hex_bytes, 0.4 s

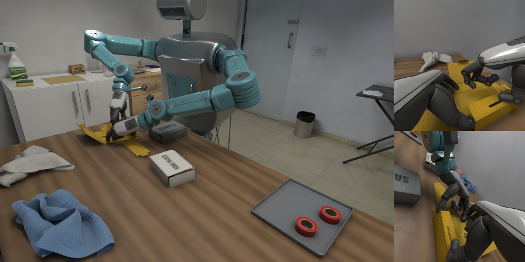R -296 373 870, -2 99 -10, -11 -10 -99, 29, tips 15 17 107, 16 78 108, 6 44 75. L -280 394 820, -40 71 57, 82 0 57, 53, tips 16 -1 124, 15 -94 125, 6 -43 74. Base. Camera 408, 1 40 91, 100 -3 0

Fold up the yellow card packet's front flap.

8AA74F8428C38057ECADC7F37F77FF8008008008008008008008008008008008007217F08117FD80C80880C800800800800800800
